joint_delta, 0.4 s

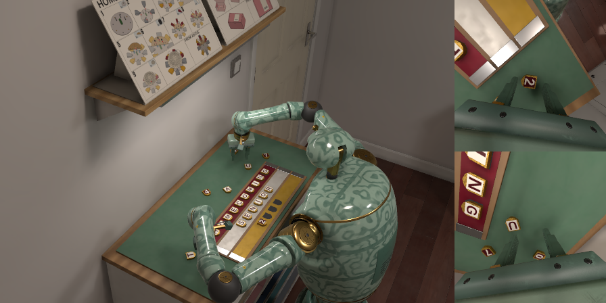R joints 120 27 -110 78 130 -98 122, 621 -187 62, 7 -8 -99, 70 71 -1, 51. L joints 139 82 -123 128 138 -108 123, 375 344 48, -12 -10 -99, -69 72 1, 51. Torso joints 208. Base. Camera -316 1269 1407, 45 -65 -61, -81 -59 3

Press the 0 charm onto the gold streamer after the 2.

R450385452137574438635500 L500500500500500500500500 B500500500
